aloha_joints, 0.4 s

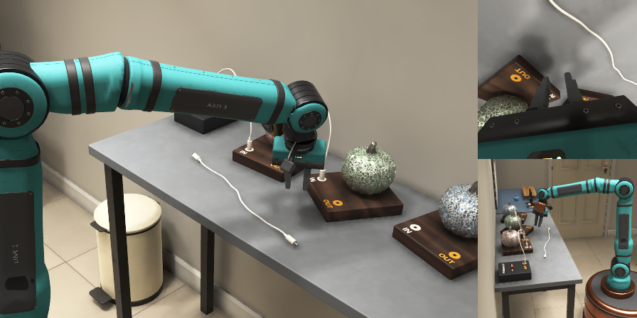R joints 28 0 104 15 68 -66, 634 -245 929, 24 14 -96, -55 84 -1, 28. Camera -341 -902 1624, 67 57 -48, 66 -75 3
[0.489, -0.003, 1.818, 0.260, 1.189, -1.150, 0.25]

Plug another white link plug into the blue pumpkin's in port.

[0.386, 0.001, 1.788, -0.149, 1.385, -1.292, 0.25]
